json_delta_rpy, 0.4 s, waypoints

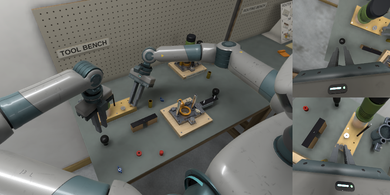R 654 41 43, -15 46 -87, 94 35 2, 20. L 508 247 147, 0 1 -100, 45 -89 -1, 20. Base. Camera 38 310 761, 61 -34 -71, -49 -87 0

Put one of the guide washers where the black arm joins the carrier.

{"right": {"position": {"x": -2.2, "y": -5.0, "z": 27.0}, "rotation": {"roll": -0.4, "pitch": -0.3, "yaw": 0.3}, "grip": 0.00}, "left": {"position": {"x": 0.8, "y": 0.5, "z": -0.6}}, "base": {"forward": 0.1, "left": -0.1, "turn_left": 0.0}}
